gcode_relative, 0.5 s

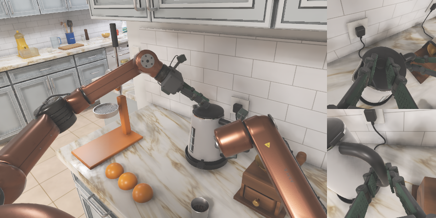R 767 76 1052, 73 33 -59, 42 -91 2, 22. L 783 216 1163, 56 -53 -64, -71 -71 -3, 22. Camera 138 -228 1545, 62 64 -46, 69 -72 -7

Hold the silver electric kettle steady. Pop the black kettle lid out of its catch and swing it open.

T1 G91 G1 X-0.1 Y0.3 Z0.0 A0.0 B0.0 C0.0 S0.1
T2 G91 G1 X-1.3 Y-8.5 Z13.7 A9.9 B-3.2 C-0.8 S0.0
